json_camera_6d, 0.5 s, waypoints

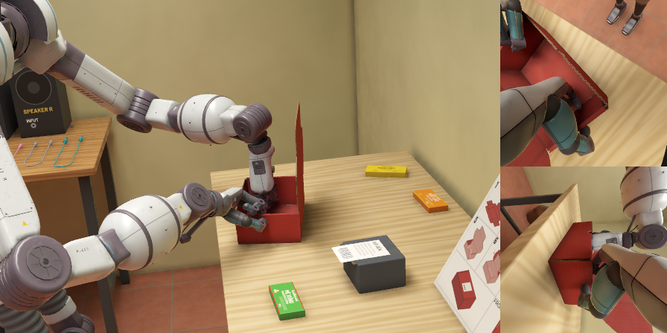R 44 140 1793, 87 44 22, 5 -53 85, 0, tips 24 45 133, 27 69 136, 9 56 78. L 65 67 2032, 36 35 86, 1 -93 37, 24, tips 25 -28 134, 25 -91 134, 9 -54 90. Base. Camera 823, -8 -93 -35
{"right": {"position": [0.044, 0.140, 1.793], "rotation": [-0.489, 0.727, 0.482, 0.048, -0.529, 0.847], "gripper": 0.000, "thumb": [0.024, 0.045, 0.133], "index": [0.027, 0.069, 0.136], "middle": [0.009, 0.056, 0.078]}, "left": {"position": [0.065, 0.067, 2.032], "rotation": [-0.933, 0.127, 0.336, 0.008, -0.928, 0.373], "gripper": 0.024, "thumb": [0.025, -0.028, 0.134], "index": [0.025, -0.091, 0.134], "middle": [0.009, -0.054, 0.090]}, "base": [0.000, 0.000, 0.000]}

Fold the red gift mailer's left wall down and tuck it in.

{"right": {"position": [0.044, 0.141, 1.790], "rotation": [-0.489, 0.727, 0.481, 0.047, -0.529, 0.847], "gripper": 0.000, "thumb": [0.029, 0.057, 0.127], "index": [0.030, 0.055, 0.127], "middle": [0.009, 0.056, 0.078]}, "left": {"position": [0.065, 0.065, 2.038], "rotation": [-0.921, 0.100, 0.377, -0.004, -0.969, 0.247], "gripper": 0.008, "thumb": [0.025, -0.033, 0.132], "index": [0.026, -0.084, 0.134], "middle": [0.009, -0.054, 0.086]}, "base": [0.000, 0.000, 0.000]}
